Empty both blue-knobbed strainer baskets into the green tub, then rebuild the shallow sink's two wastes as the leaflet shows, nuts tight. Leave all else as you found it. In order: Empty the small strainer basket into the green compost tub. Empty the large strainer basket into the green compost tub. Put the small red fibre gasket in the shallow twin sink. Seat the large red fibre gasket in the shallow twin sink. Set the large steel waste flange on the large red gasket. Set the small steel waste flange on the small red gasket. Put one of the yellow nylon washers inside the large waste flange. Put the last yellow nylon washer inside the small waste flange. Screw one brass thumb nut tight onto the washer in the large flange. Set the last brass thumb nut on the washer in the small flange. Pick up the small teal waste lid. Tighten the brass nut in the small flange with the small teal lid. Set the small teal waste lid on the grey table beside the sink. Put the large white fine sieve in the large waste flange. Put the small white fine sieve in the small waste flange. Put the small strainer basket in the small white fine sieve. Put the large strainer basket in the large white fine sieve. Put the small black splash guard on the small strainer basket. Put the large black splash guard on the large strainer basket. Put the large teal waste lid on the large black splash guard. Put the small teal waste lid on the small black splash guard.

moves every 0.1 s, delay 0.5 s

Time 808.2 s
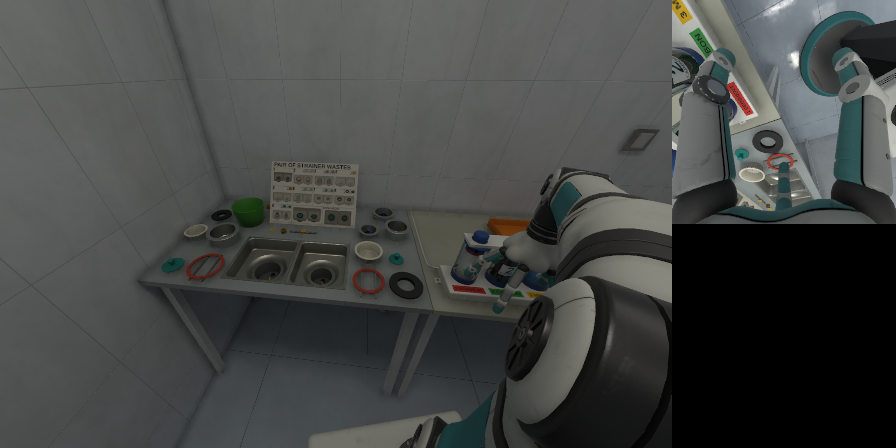C534 R605606339500600500401500488158t500410647i585472647m553573647r447573647l415472647e540535261

hold
R497500500500501500500t500504500i496501500m498497500r502497500l504501500
R492500500500502500500t500507500i493502500m496494500r504494500l507502500
R483501502500505500500t500510500i491503500m494492500r506492500l509503500
R474502503500508500500t500510500i491503500m494492500r506492500l509503500
R464503505500511500500t500508500i490503500m494492500r506492500l510503500
R455504508500515500500t500506500i490504500m494492500r506492500l510504500
R451505511500517500500t500505500i490504500m494491500r506491500l510504500
R451506513500517501500t500506500i490504500m494491500r506491500l510503500
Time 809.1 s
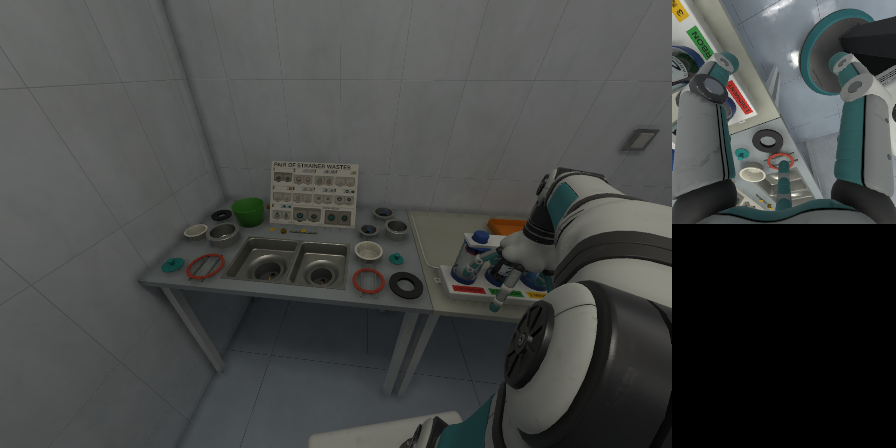C534 R602606339500600500400500490152t500416647i580474647m550568647r451568647l420474647e540535260

R453506516501517501500t500507500i490503500m494491500r506491500l510503500
R454506518501517501500t500507500i491503500m494492500r506492500l509503500
R456507519500517501500t500508500i496501500m497497500r503497500l504501500
R458507520500517501500t500508500i497501500m498497500r502497500l503501500
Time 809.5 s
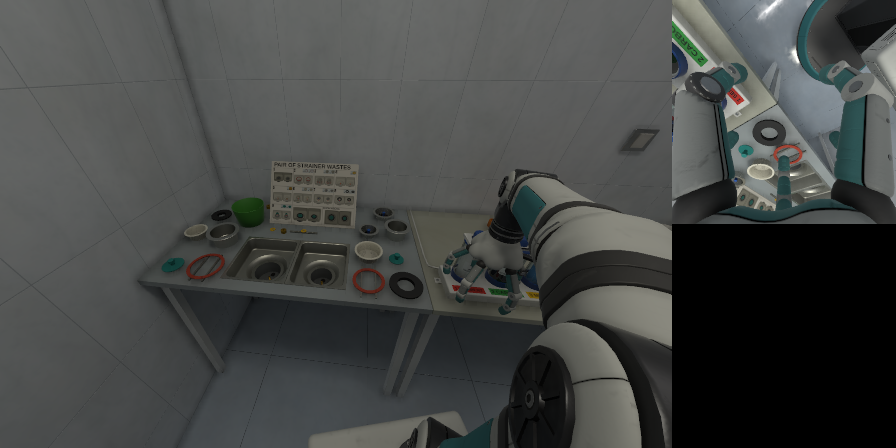C534 R588607342501600500400501507131t500426647i569477647m543559647r457559647l431477647e537535254

R462506519500516501500t500501499i494502499m496495499r504495499l506502499
R468505517500513501500t500512498i476508495m485480495r515480495l524508495
R477504513501510501500t500499500i500499500m500501500r500501500l500500499
R486502508501506501500t500501501i506498501m504505501r496506501l494498501
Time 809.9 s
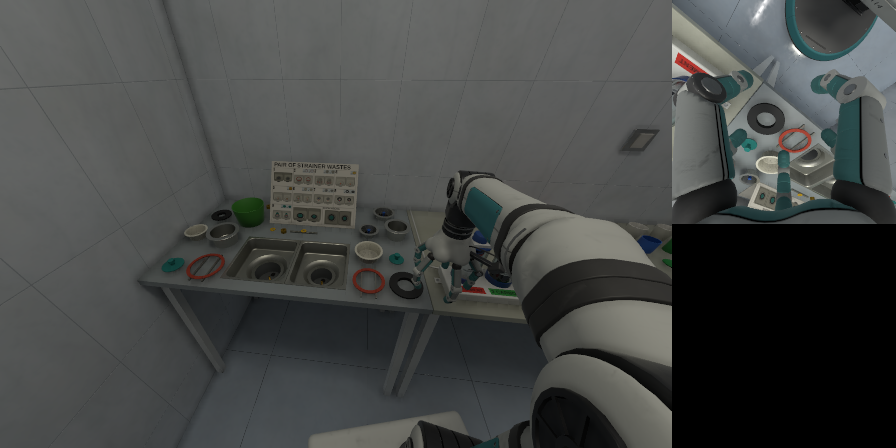C534 R564611350501600500406501535107t500435647i557482647m535548647r465548647l444482647e539535252

R493501503500503501500t500502501i508497502m505507502r495507502l491497502
Rt500501500i505498500m503504500r497504500l495498501
Rm502502500
hold
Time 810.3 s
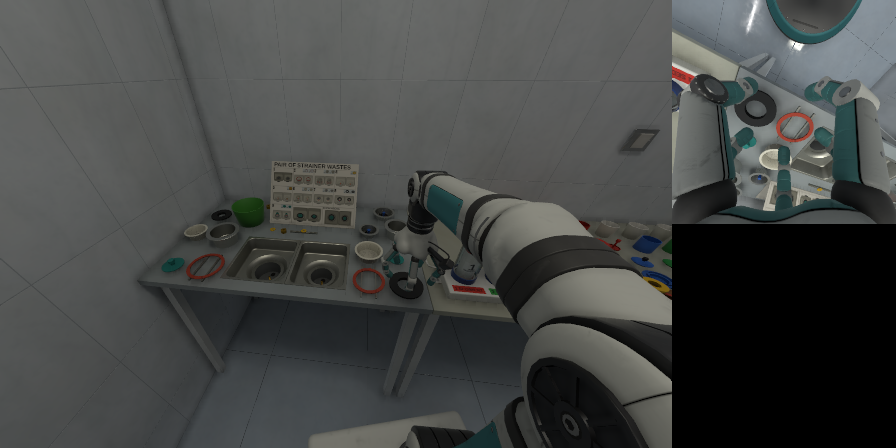C534 R549613357501600499416501554090t500441646i548485646m529541646r471541646l452484646e542535257

Rr499501500
hold
hold
R502499499
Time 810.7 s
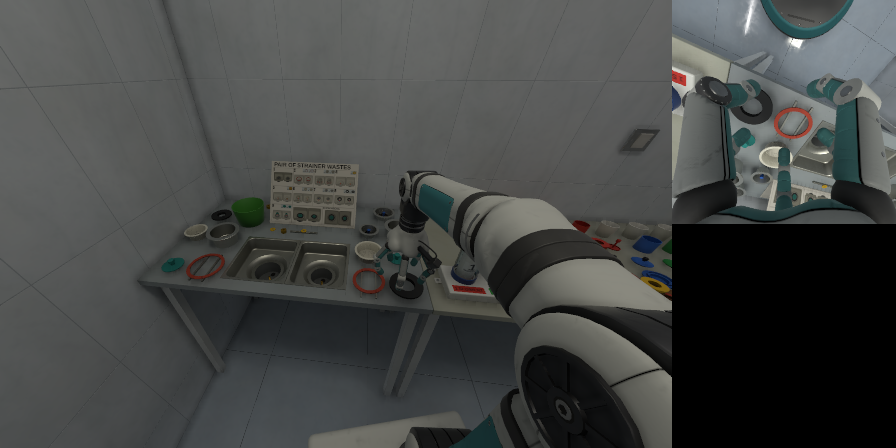C534 R545614359500600500419500559094t500444647i552483647m532544647r468544647l448483647e542535259

hold
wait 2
B502502498
B508509494
B517518489
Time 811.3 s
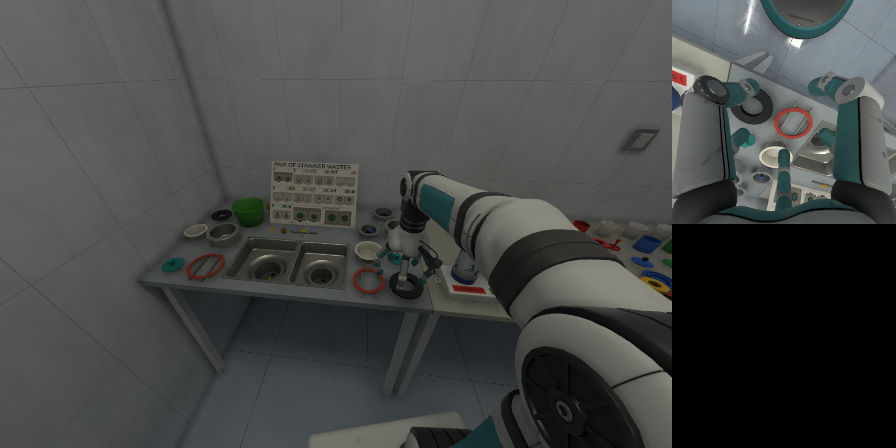C534 R545614359500600500419500559098t500443647i554482646m533546647r467546647l446482647e542535259

B525526483
B532533478
B537539474
B541543472
B544545470
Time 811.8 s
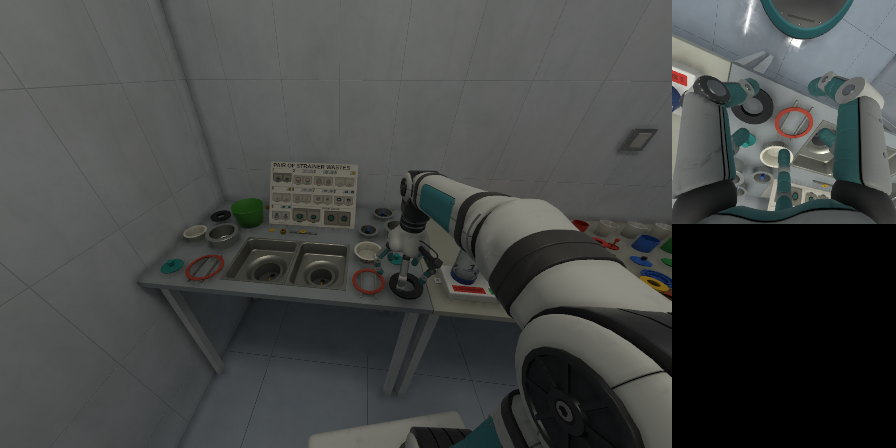C534 R545614359500600500419500559098t500443647i554482646m533546647r467546647l446482647e541535259

B545545470
B543544470
B540541472
B536537475
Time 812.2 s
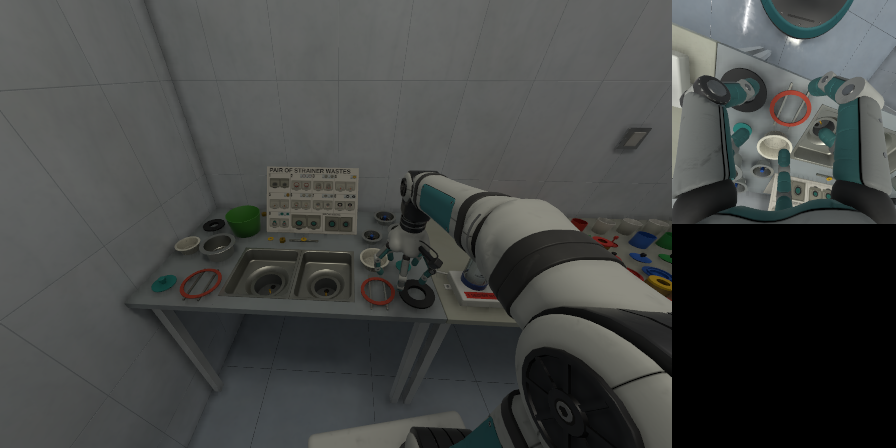C534 R545614359500600500419500559098t500443647i554482646m533546647r467546647l446482647e539535261

B530531479
B523524483
B516516489
B508508495
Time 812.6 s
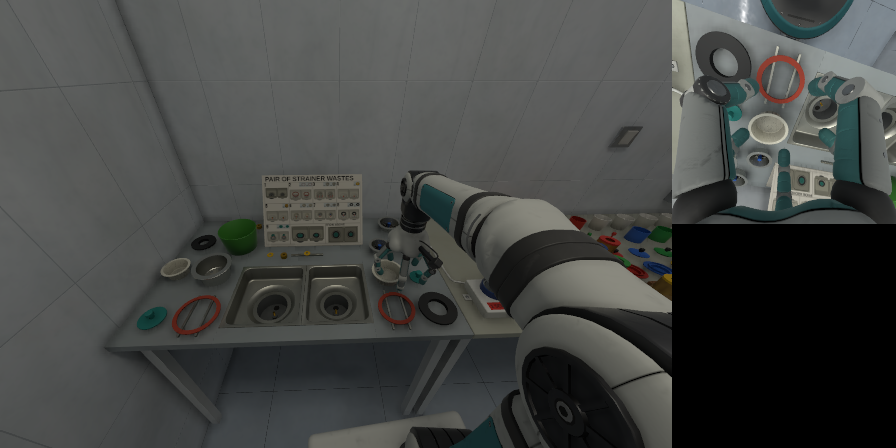C535 R545614359500600500419500559098t500443647i554482646m533546647r467546647l446482647e542535259

hold
hold
hold
hold
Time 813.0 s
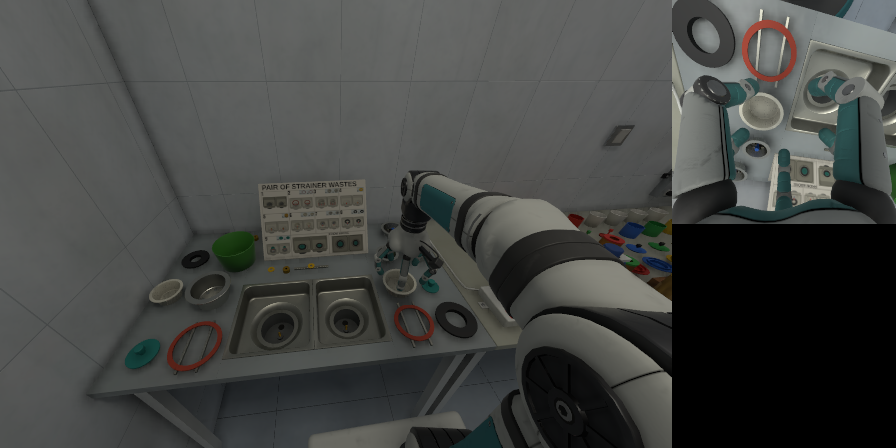C535 R546614359500600500419500559098t500443647i554482646m533546647r467546647l446482647e543534258

hold
hold
hold
R501501504
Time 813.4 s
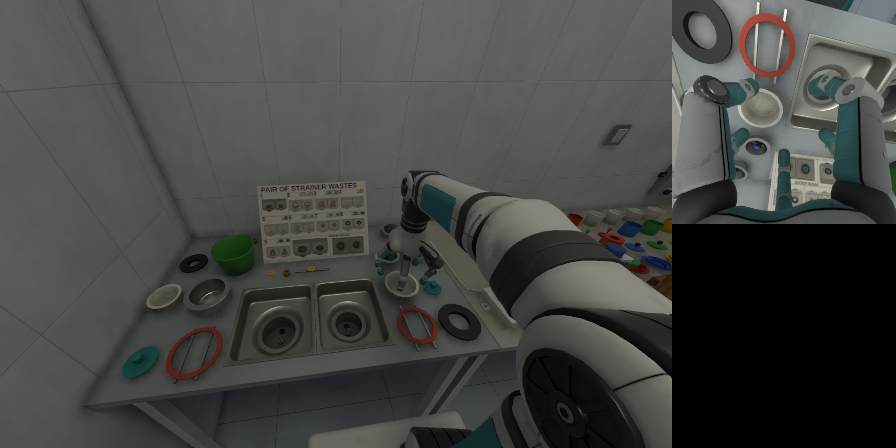C534 R546614359500600500419500559098t500443647i554482646m533546647r467546647l446482647e542535259

R501503510500499500500
R500507520500498500500
R500510529500497500500
R500513538500496500500
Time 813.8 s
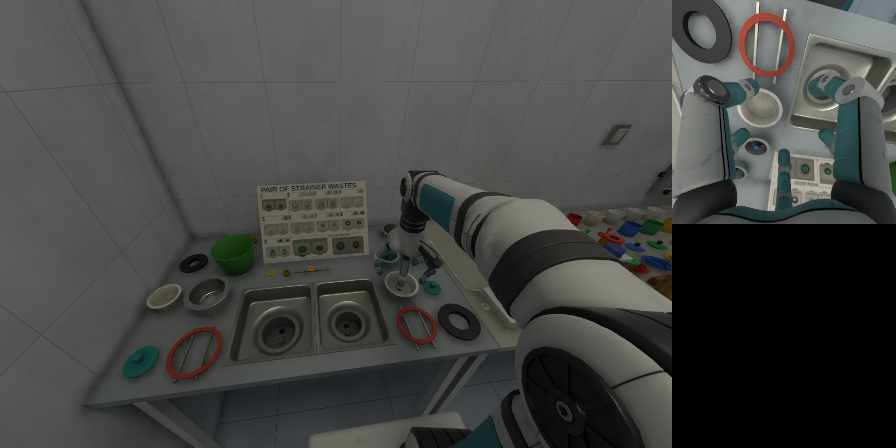C534 R545614359500600500419500559098t500443647i554482646m533546647r467546647l446482647e542535259

R500515544501496500500
R500517547501496500500
R500517548501496500500
R500516548501496500500
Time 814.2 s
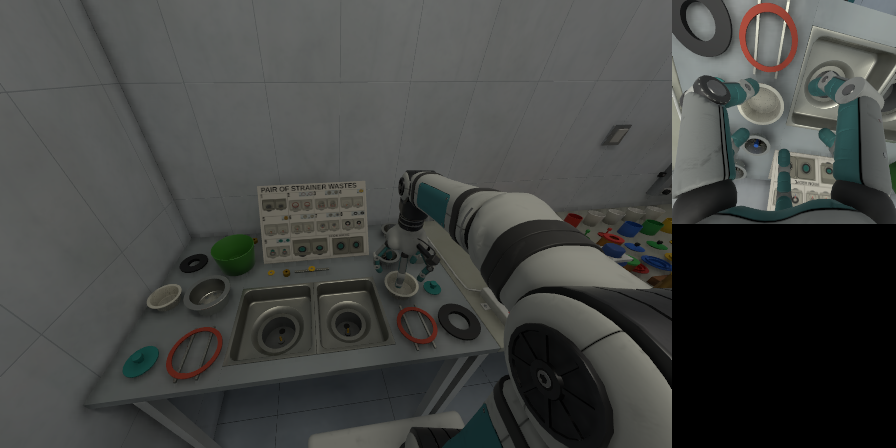C534 R545615364500600500418500557098t500443647i554482646m533546647r467546647l446482647e542535264

R501516545501496500500
R501515538501496500500
R500513530501497500500
R500511517
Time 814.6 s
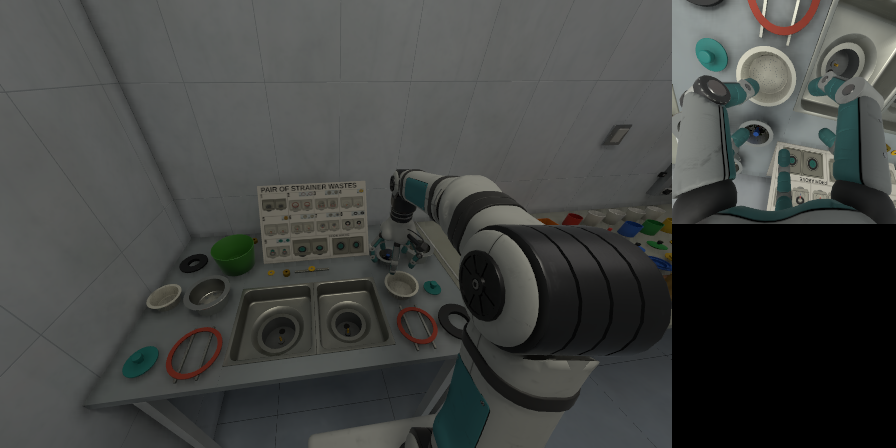C535 R545622382500600499415501552098t500443647i554482646m533546647r467546647l446482647e543537283

R501509506
R501504501
hold
hold
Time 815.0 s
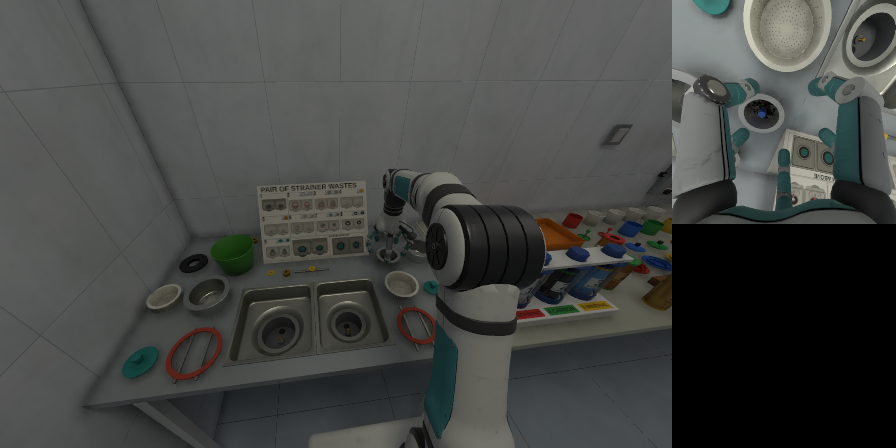C535 R545630402500600499412501547098t500443647i554482646m533546647r467546647l446482647e543544303

hold
hold
hold
R504503501
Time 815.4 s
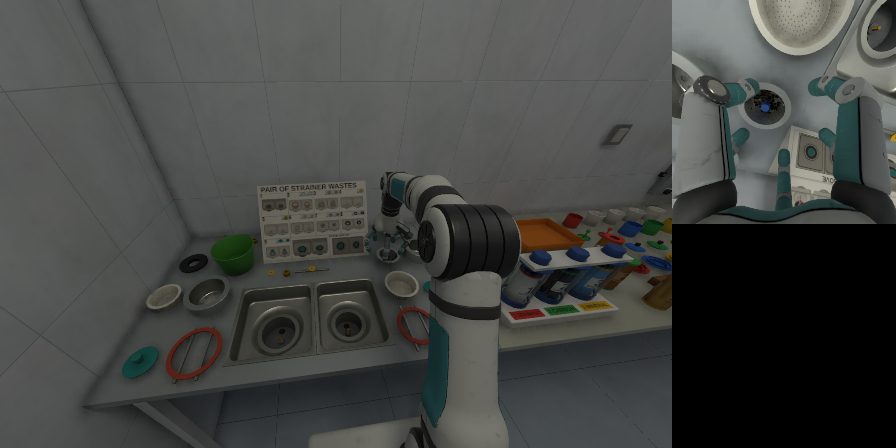C535 R545634407500600500411500546098t500443647i554482646m533546647r467546647l446482647e543547308

R509508503
R515513506
R519517508
R515522506
R508524503
R503520500500499500500
R501513500
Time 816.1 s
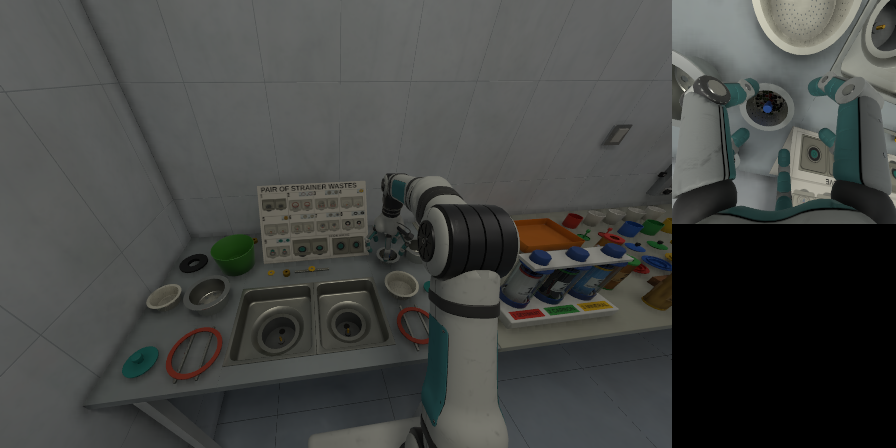C535 R546636408500600500411500546098t500443647i554482646m533546647r467546647l446482647e544548309

R500506499
hold
hold
hold
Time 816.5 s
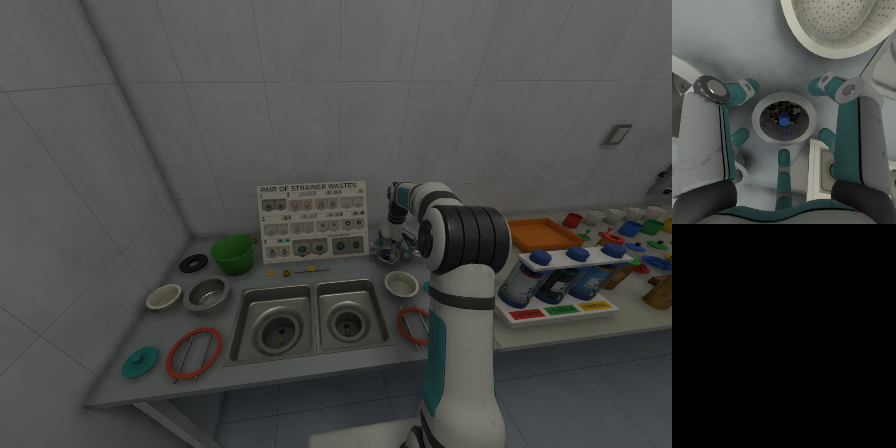C535 R552645411500600500411500546098t500443647i554482646m533546647r467546647l446482647e546551314

hold
hold
R500500499
R500502499
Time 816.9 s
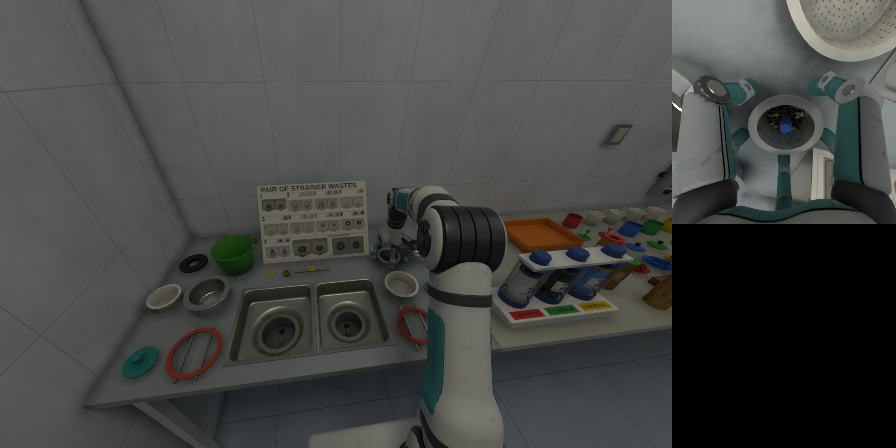C535 R552649411500600500411500545098t500443647i554482646m533546647r467546647l446482647e546552315

R501503499
R501504499
R501504499
R500504499
R500504500
R500504500
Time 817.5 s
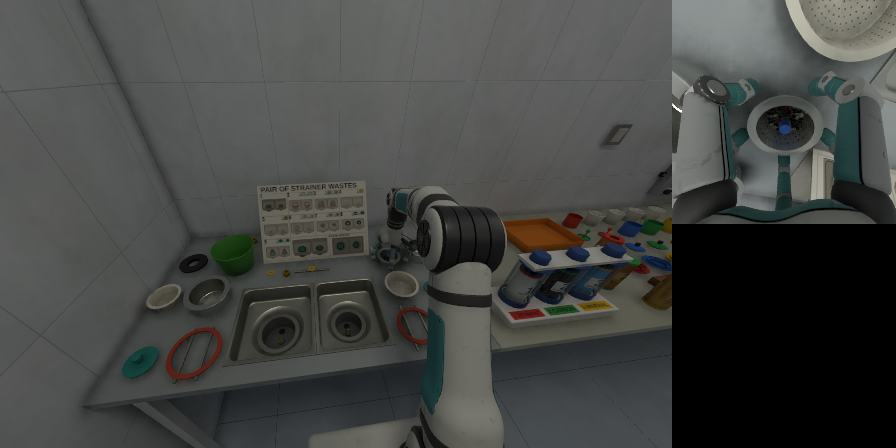C535 R552650411500600500411500545098t500443647i554482646m533546647r467546647l446482647e546552315

R501503499
R501503499
R500499499
Rl499500500
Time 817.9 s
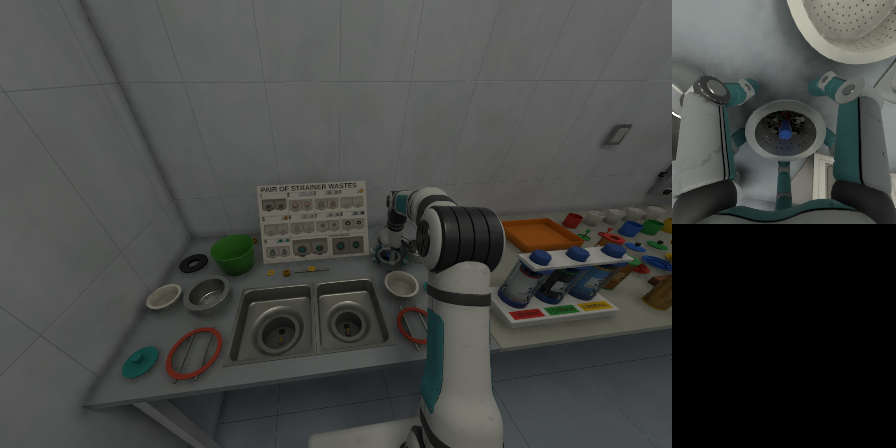C535 R552652411500600500411500545098t500443647i554482646m533546647r467546647l446482647e546552316

R501499499
R501499499
hold
hold
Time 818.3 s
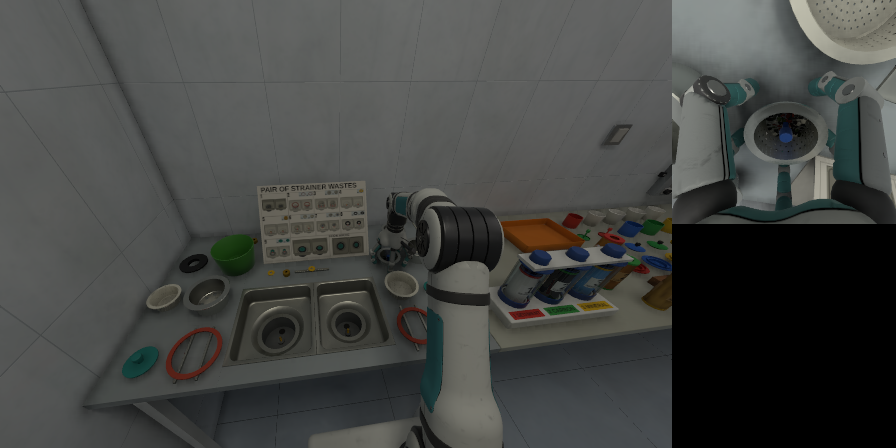C535 R552653411500600500411500545098t500443647i554482646m534546647r467546647l446482647e546553316

R501497499
R501495499t500502500i498501500m499499500r501498500l502501500
Rt500505500i495502500m497496500r503496500l505502500
Rr503496500
R500498499t500505500i495502500m497496500r503496500l505502500
Rt500505500i495502500m497496500r503496500l505502500
Rt500505500i495502500m497496500r503496500l505501500
Rt500505500i495502500m497496500r503496500l505501500
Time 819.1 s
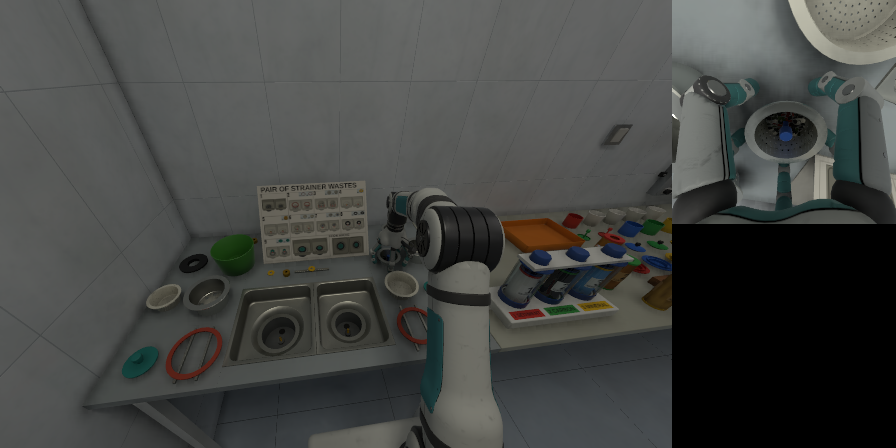C535 R552652411500600500411500545098t500443647i554482646m534546647r467546647l446482647e546553316

Rt500505500i495501500m497496500r503496500l505501500
Rt500505500i495501500m497496500r503496500l505502500
Rt500506500i495501500m497496500r503496500l505502500
Rt500506500i495502500m497496500r503496500l505502500
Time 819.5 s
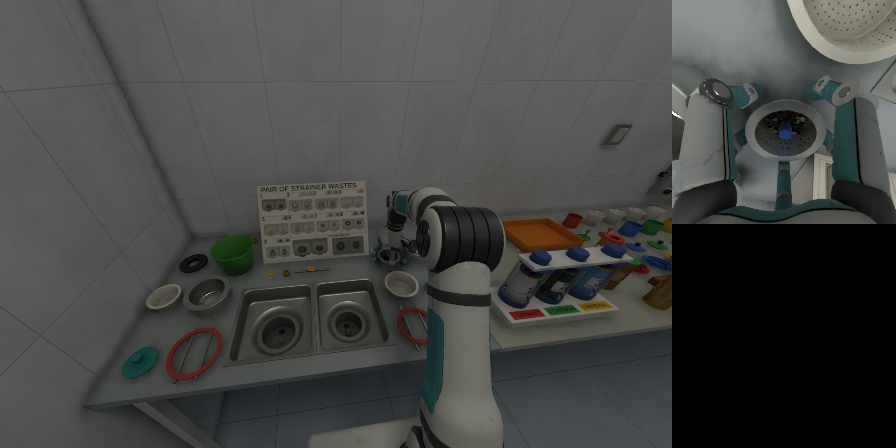C535 R552652411500600500411500545086t500449647i548484647m530541647r470541647l452485647e546552316

Rt500505500i495502500m497496500r503496500l505502500
Rt500500499i495502500m497496500r500499500l505502500
Rt500499500i495502500m500500499l505502500
Ri495502500m500501500l505502500
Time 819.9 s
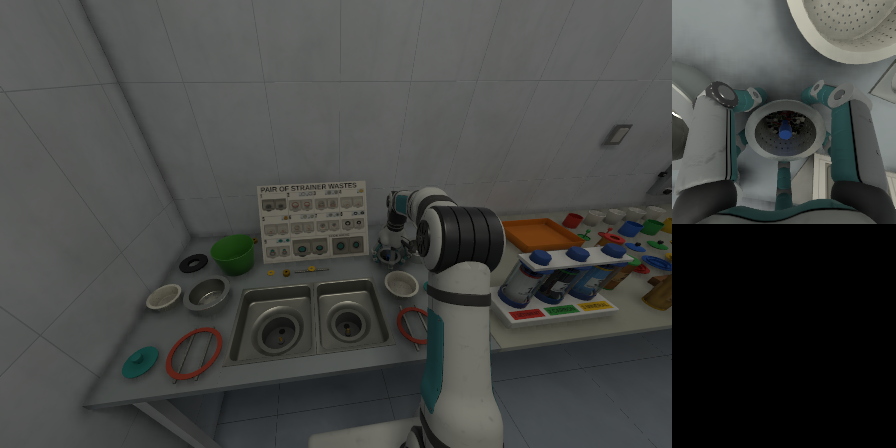C535 R552652411500600500411500545074t500456647i542486647m527537647r473537647l458486647e546552316

Ri495502500l501500500
Rt500503499i497501499m497496499r503497499l504501498
Rt500506498i493502497m494492498r506492498l509502497
Rt500507498i491503496m493491497r507491497l511503496
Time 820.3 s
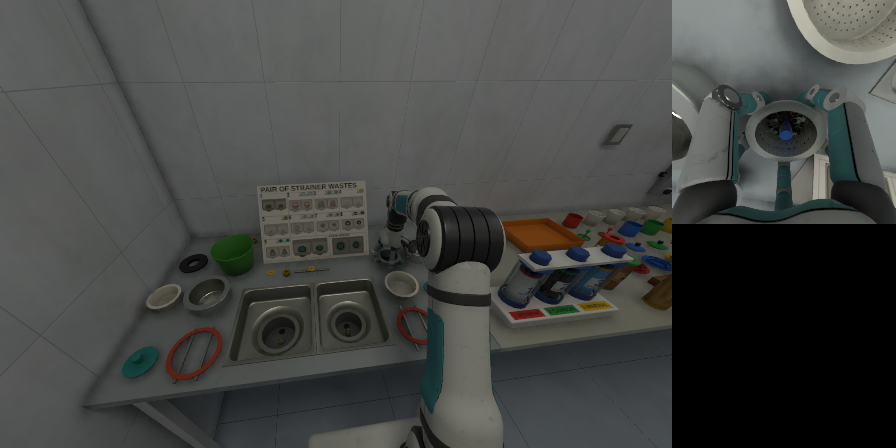C535 R552652411500600500411500545067t500460647i536488647m525533647r475534647l463488647e546552316

R501496500
R501491499l510504497
R500484499
R500480499
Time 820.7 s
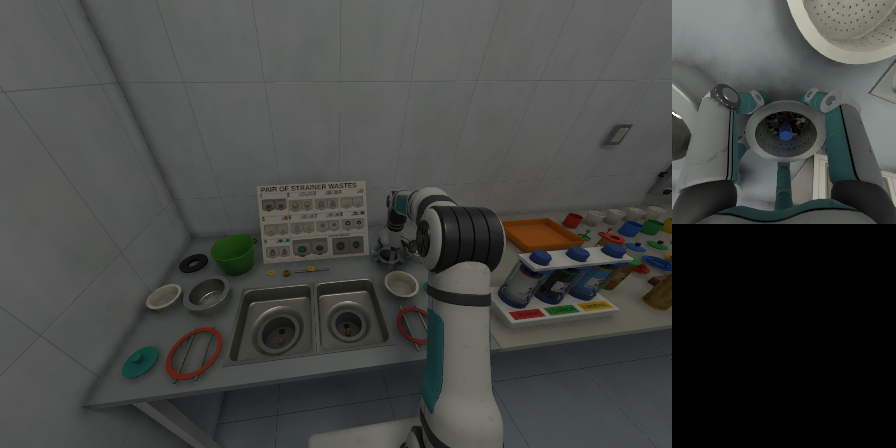C535 R552652411500600500411500545068t500459647i534489647m525534647r475534647l465489647e546552316

R500483499
R501489499
R501494499
hold
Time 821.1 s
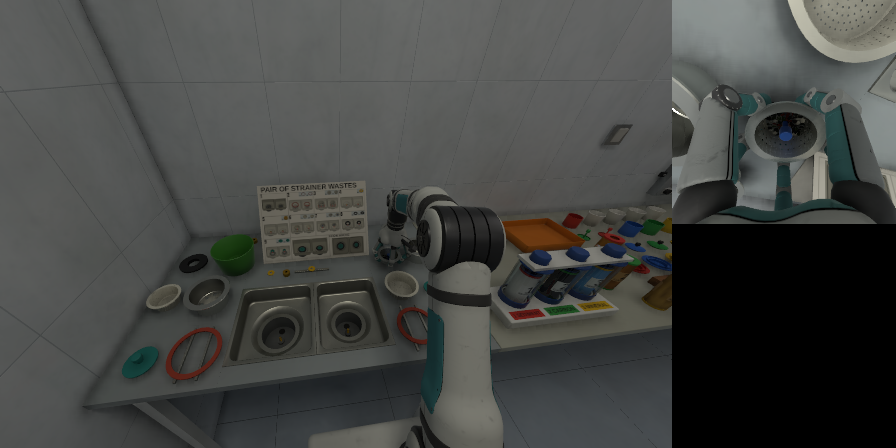C535 R552650411500600500411500545063t500462646i533489646m524532646r476533646l466489646e546552315

hold
hold
R498495499500501501500
R495490498
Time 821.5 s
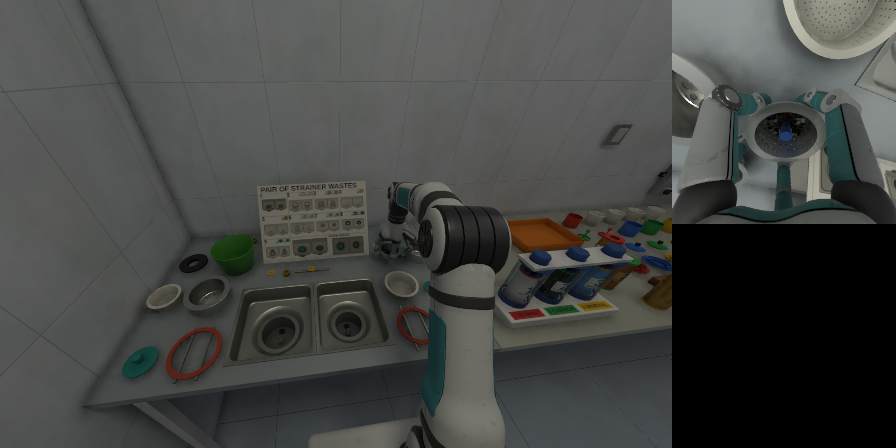C535 R552644411500600500411500545063t500462646i533489646m524532646r476533646l466489646e546551314

R485489494501503502500
R473492491501505503500
R462492488501507504500
R454492486502508504500
R452491485502509505500t500503499i492504497m493492497r507492497l509505496
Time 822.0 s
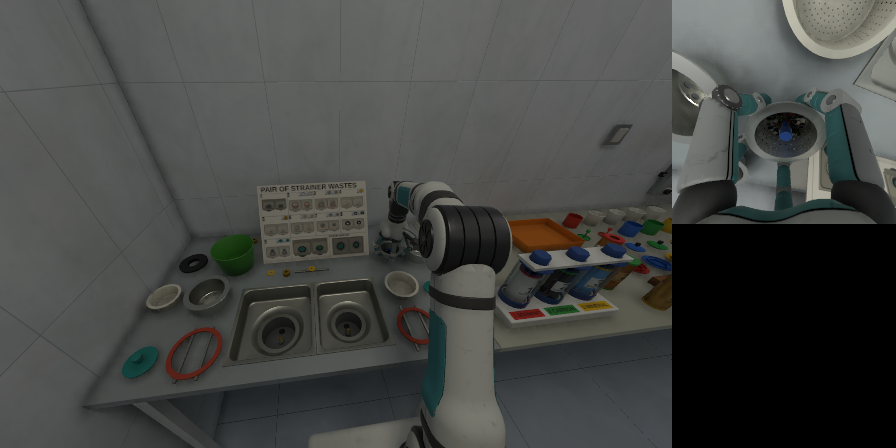C535 R552643411500600500411500546063t500462646i533489646m524532646r476533646l466489646e546551313

R451491485501509506500
R452491485502509505500
R451492485502509505500
R451491485501509506500
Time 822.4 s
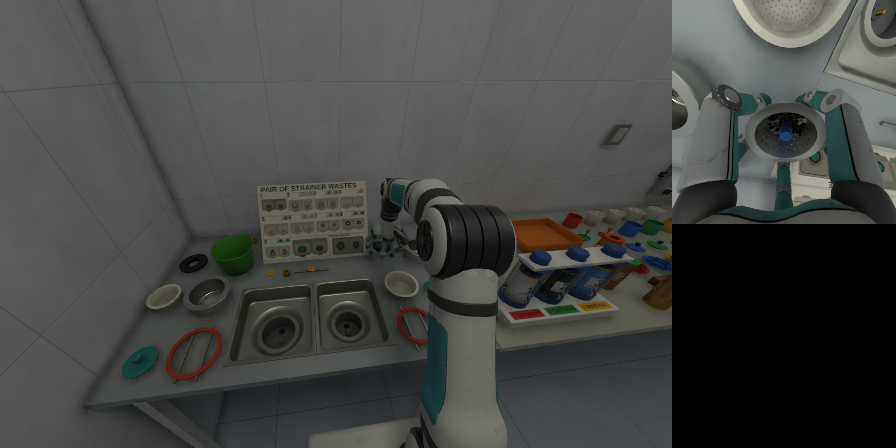C535 R541639408496600501415496552063t500462646i533489646m524532646r476533646l466489646e542548309

R451491486501509506500
R451491488502509506500
R451491491502509506500
R451491493502509506500
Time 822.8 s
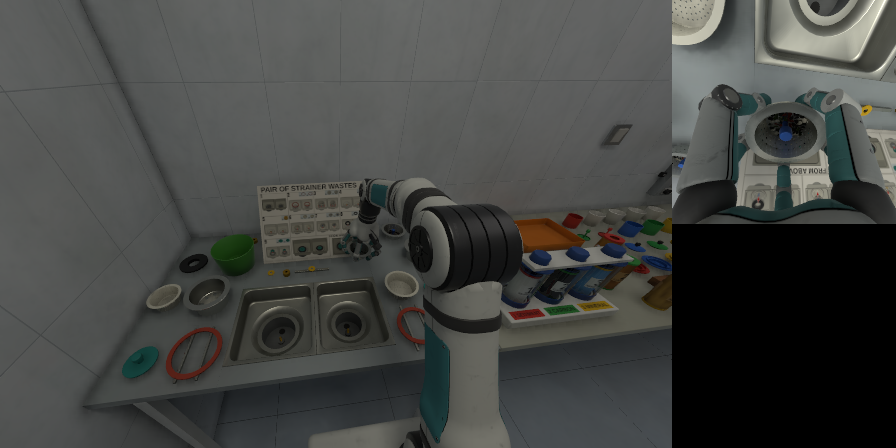C535 R519635402489599505423488563063t500463646i533489646m524532646r476533646l466489646e537544301

R450491496502509505500
R450491499502509505500
R450491501502509506500
R450491504502509506500
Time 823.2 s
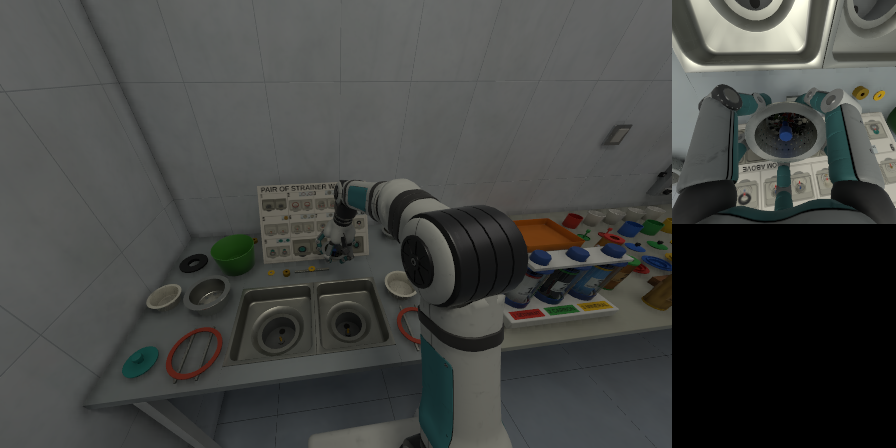C535 R496632396483598510434481573063t500463646i533489646m524532646r476533646l466489646e533541296

R451491507502509506500
R451492509502509506500
R451491510502509506500
R451491510502509506500
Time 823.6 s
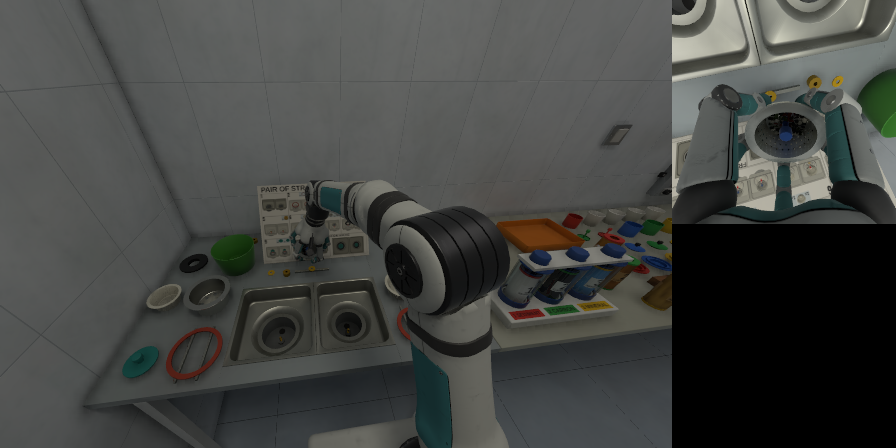C535 R473628395477596516447474581063t500463646i533489646m524532646r476533646l466489646e528542295

R451491511502509506500
R451491511502509506500
R452491510502509505500
R453491510502508505500
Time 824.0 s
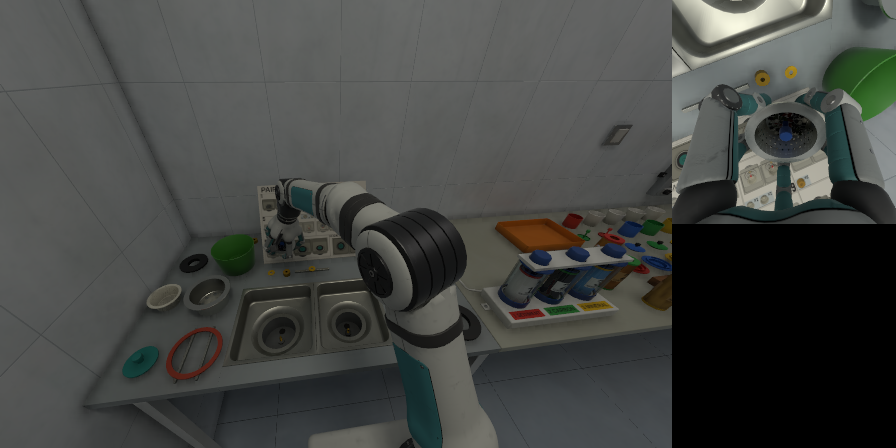C535 R451625398472594522461468587063t500463646i533489646m524532646r476533646l466489646e520545299

R455492510502508505500t500502500i493505498l509504498
R463493508502507505500
R473496505502505504500
R485502503502503503500
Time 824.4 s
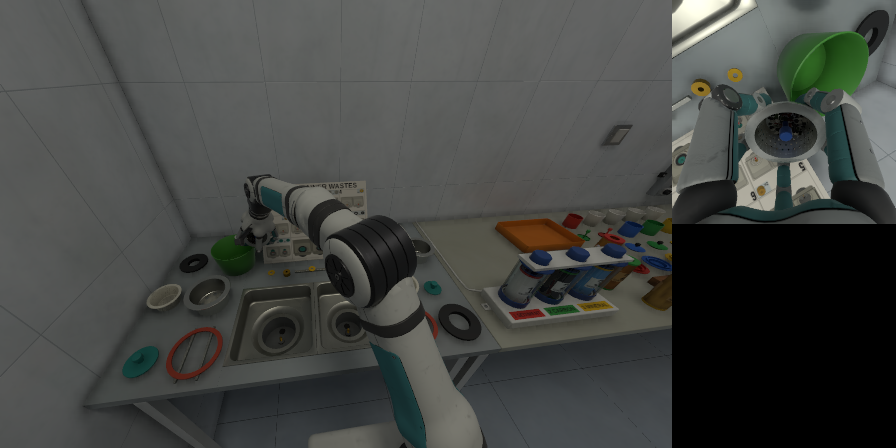C535 R428622404468591528477464590063t500463646i533489646m524532646r476533646l466489646e510553305

R494508501503502503500
R499506501505501505500
R500501501507500507500
R499498502509500510500
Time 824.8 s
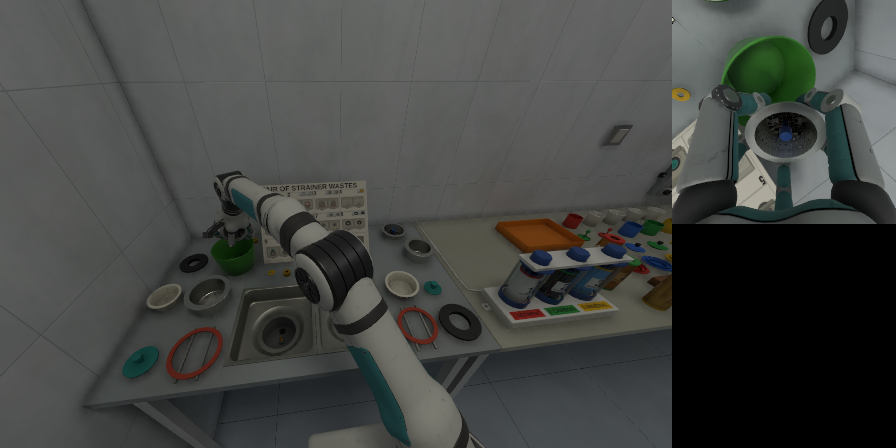C535 R408619408467588534490461592063t500462646i533490646m524532646r476533646l466489646e499564311

R498498502511500511500
R499498502513500512500
R499498501513500512500
R499498501513500512500
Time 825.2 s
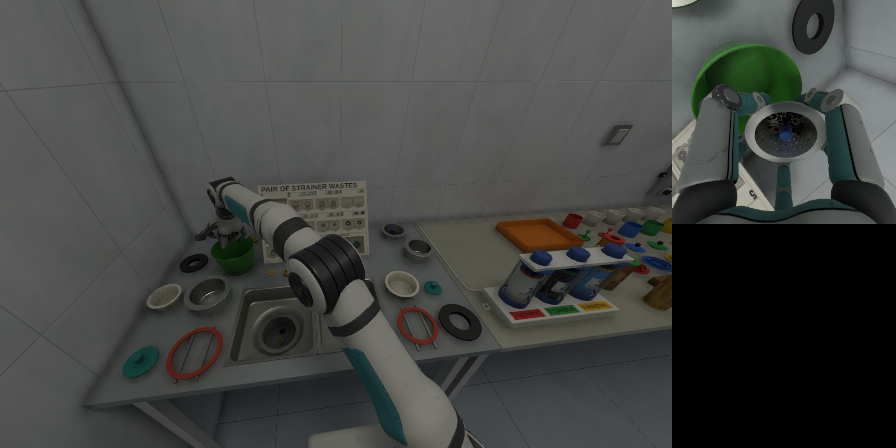C535 R404621410463584539496456590063t500462646i533490646m524532646r476533646l466489647e497564311

R499498501513500513500
R500496501513500513500
R501494500513500512500
R501492499513500512500
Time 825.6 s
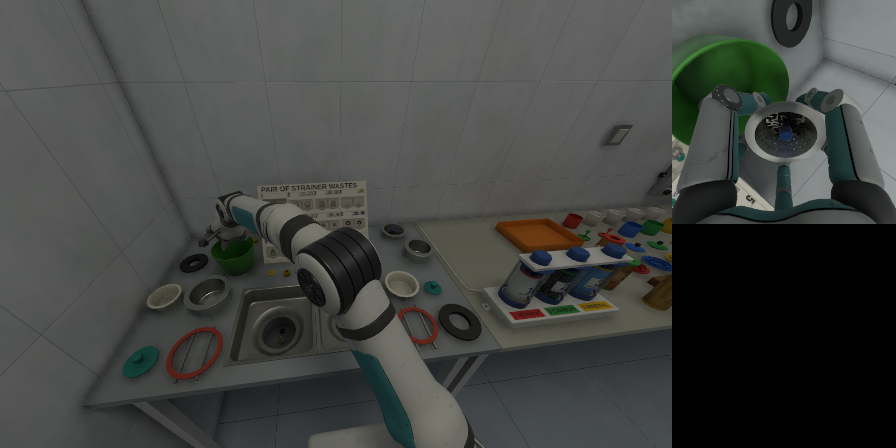C535 R402621411451570552504442582063t500462646i533490646m524532646r476533646l466489647e502557306

R501492499513500513500
R502492499513500513500
R502492499513500512500
R502492498513500512500
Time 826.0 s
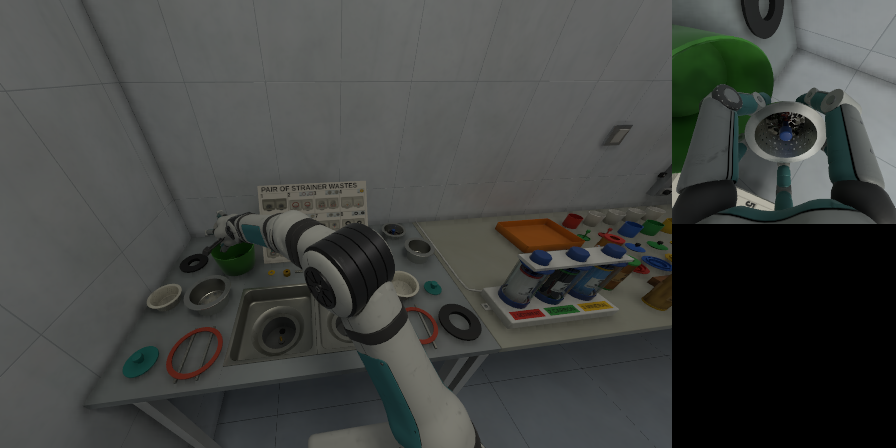C535 R401620413440548564516429569063t500462646i533490646m524532646r476533646l466489647e505554303

R503491498513500513500
R503489497514500513500
R504488496514500513500
R504486496513500513500i492504498l508505497
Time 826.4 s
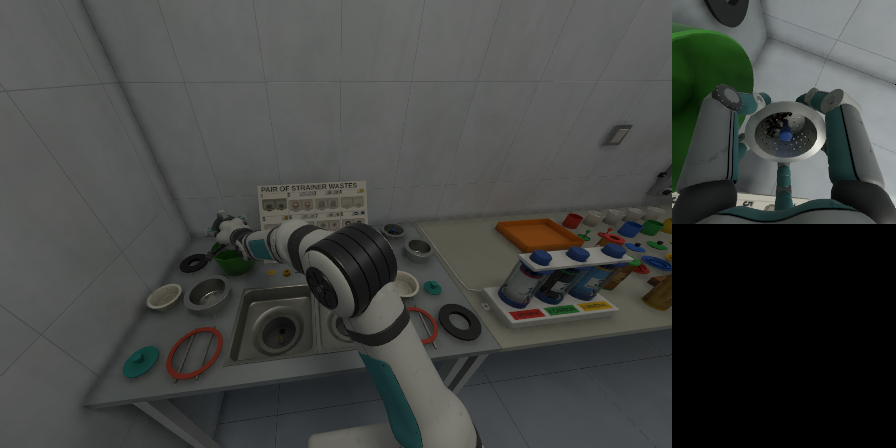C535 R401616413433523571530422554063t500462646i533490646m524532646r476533646l466489647e505554303

R505484496513500512500
R505483495513500512500
R505483495513500512500
R504485495511500511500
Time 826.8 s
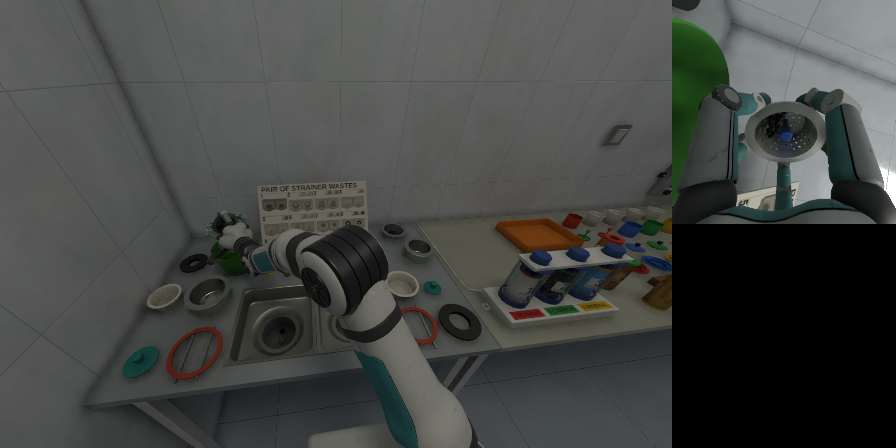C535 R401612412431496573545419538063t500462646i533490646m524532646r476533646l466489647e503556305

R504488496509500509500
R503491497507500506500
R503493498505500504500
hold
